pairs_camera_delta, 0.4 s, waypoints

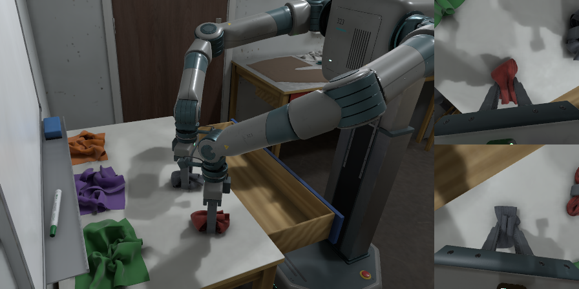R -103 127 1137, -5 87 49, -20 48 -86, 33. L -16 228 970, -5 87 50, 4 -50 87, 35. Base. Camera 1469, 5 -87 -49

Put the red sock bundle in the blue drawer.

R: position x=+0 y=+0 z=+0 grip=-6 | L: position x=+0 y=+0 z=+0 rotation rx=-0.4 ry=+0.1 rz=-0.2 grip=-6 | base forward=+0 left=+0 turn_left=+0.0
